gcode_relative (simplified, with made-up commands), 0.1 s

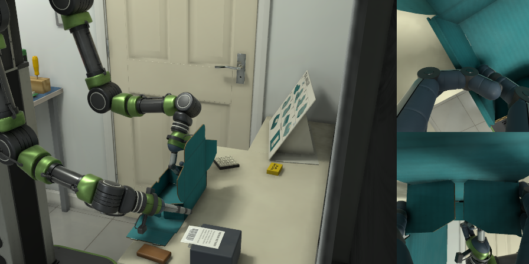R 559 -106 808, 7 81 -58, -100 4 -7, 126, tips 0 -81 142, 12 74 146, -12 73 145. L 565 98 829, 31 -11 -94, -57 -82 -10, 2, tips 0 28 145, 12 22 96, -12 -4 141. Base. Camera 1027 -1195 1563, -29 88 -39, 95 32 1

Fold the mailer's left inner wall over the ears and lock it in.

T1 G91 G1 X0.2 Y-14.4 Z3.2 A-3.2 B-0.7 C0.7 S126.1
T1 M100 (thumb) 0.0 -1.9 -1.1
T1 M100 (index) 0.0 1.6 -0.6
T1 M100 (middle) 0.0 1.7 -0.1
T2 G91 G1 X0.0 Y0.0 Z0.0 A0.0 B0.0 C0.0 S1.1
T2 M100 (thumb) 0.0 7.0 1.1
T2 M100 (index) 0.0 1.3 -0.6
